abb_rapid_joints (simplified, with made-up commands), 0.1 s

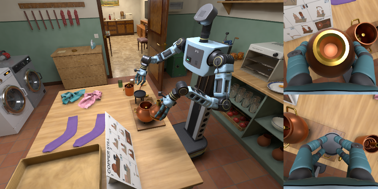R joints 37 38 -40 109 43 -89 120, 528 -172 257, 38 11 -92, 26 -97 -1, 14, tips 19 -15 131, 19 15 131, -19 22 131, -19 -23 131. L joints 11 31 -4 117 -140 86 -93, 523 252 270, 53 -23 -82, -40 -92 0, 107, tips 19 61 132, 19 -62 132, -19 -65 131, -19 63 131. Torso joints 811. Base. Camera 835 859 867, -25 -78 -57, -95 32 -2
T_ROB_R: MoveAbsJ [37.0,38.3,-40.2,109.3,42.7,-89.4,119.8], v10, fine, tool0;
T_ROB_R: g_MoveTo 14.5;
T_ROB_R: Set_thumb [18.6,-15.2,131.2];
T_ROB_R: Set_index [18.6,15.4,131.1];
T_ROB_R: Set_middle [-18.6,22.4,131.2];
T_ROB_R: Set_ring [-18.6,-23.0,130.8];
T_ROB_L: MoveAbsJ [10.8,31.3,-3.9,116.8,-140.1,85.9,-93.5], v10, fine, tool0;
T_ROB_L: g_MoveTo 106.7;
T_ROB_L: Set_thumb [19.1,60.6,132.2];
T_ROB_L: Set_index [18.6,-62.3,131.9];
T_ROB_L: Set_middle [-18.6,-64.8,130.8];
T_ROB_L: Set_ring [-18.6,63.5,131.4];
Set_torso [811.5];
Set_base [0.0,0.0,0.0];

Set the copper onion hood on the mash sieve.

T_ROB_R: g_MoveTo 14.9;
T_ROB_R: Set_thumb [18.6,-15.8,131.2];
T_ROB_R: Set_index [18.6,15.3,131.1];
T_ROB_R: Set_middle [-18.6,22.3,131.2];
T_ROB_R: Set_ring [-18.6,-22.9,130.8];
T_ROB_L: MoveAbsJ [10.9,31.4,-3.8,116.9,-140.1,86.1,-93.4], v300, fine, tool0;
T_ROB_L: g_MoveTo 91.8;
T_ROB_L: Set_thumb [18.6,37.0,136.1];
T_ROB_L: Set_index [19.6,-22.3,135.9];
T_ROB_L: Set_middle [-17.6,-26.8,135.8];
T_ROB_L: Set_ring [-17.6,24.5,136.4];
Set_base [-5.3,-61.0,1.9];
